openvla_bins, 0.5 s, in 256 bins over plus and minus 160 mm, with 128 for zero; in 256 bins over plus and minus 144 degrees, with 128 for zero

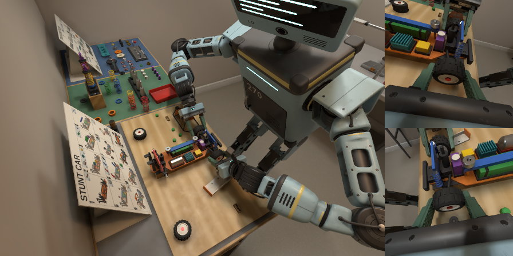R 29 15 922, 33 94 5, -88 32 -34, 58. L 105 119 830, -43 -22 88, 88 -32 35, 58. Base. Camera 742, 4 -68 -73

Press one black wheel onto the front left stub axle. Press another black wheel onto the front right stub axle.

132 133 123 128 128 128 112 124 123 132 128 128 128 112 128 128 128
